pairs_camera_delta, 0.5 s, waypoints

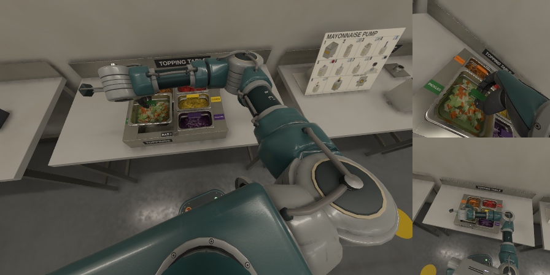R -237 -140 550, -1 41 91, -12 -91 41, 13, tips 15 33 124, 23 61 125, 6 60 125, -10 42 56, -22 42 51. Base. Camera 617, 0 -44 -90

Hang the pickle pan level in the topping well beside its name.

position x=+0 y=+27 z=+45 rotation rx=-0.1 ry=-0.2 rz=-0.4 grip=-12 thumb thumb_x=+2 thumb_y=+22 thumb_z=-8 index index_x=-1 index_y=-9 index_z=-3 middle middle_x=-1 middle_y=-10 middle_z=-4 ring ring_x=+0 ring_y=+0 ring_z=+0 little little_x=+1 little_y=-1 little_z=+1 | base forward=+0 left=+0 turn_left=+0.0
